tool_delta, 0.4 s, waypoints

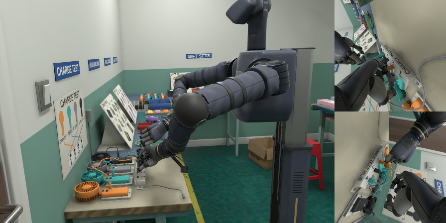R -135 405 1186, -85 48 19, -22 0 -98, 7, tips 17 31 106, 18 63 108, 6 43 74, -10 40 66, -21 39 59. L -142 460 1034, -86 50 -14, 7 -17 -98, 4, tips 19 -33 106, 18 -59 108, 7 -45 62, -10 -43 55, -22 -42 51. Base. Camera 521, -1 21 98, 100 3 0

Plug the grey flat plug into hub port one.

R500500500500500500501i500500500m500500499r500500500l499500500 L509498504500501499496t501491495i502510494m500500500r500500500l501501501 B500500500
